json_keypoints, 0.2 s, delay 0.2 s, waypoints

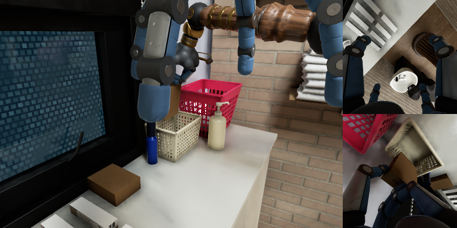R 1009 -218 1359, 40 0 -92, -1 100 0, 100, tips 0 -56 184, -26 0 110, 0 64 184, 14 0 140. L 614 288 1518, 0 0 -100, 0 -100 0, 195, tips 0 110 179, 110 0 179, 0 -110 179, -110 0 179. Camera 522 516 1561, 52 -78 -34, -83 -55 0
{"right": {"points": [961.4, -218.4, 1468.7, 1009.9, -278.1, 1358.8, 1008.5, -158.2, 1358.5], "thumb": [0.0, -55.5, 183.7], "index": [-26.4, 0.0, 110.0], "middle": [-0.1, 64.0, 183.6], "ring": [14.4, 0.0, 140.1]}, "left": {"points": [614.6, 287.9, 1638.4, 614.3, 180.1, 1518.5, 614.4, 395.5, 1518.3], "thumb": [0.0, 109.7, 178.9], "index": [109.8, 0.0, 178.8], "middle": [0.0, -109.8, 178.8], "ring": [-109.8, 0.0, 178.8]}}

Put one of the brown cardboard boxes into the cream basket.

{"right": {"points": [959.6, -216.8, 1422.3, 1008.8, -269.5, 1312.7, 1008.2, -163.5, 1312.7], "thumb": [0.0, -49.6, 182.7], "index": [-25.9, 0.0, 113.7], "middle": [-0.3, 55.9, 182.6], "ring": [18.3, 0.0, 133.2]}, "left": {"points": [615.2, 287.2, 1638.3, 614.9, 179.6, 1518.3, 615.0, 395.0, 1518.4]}}
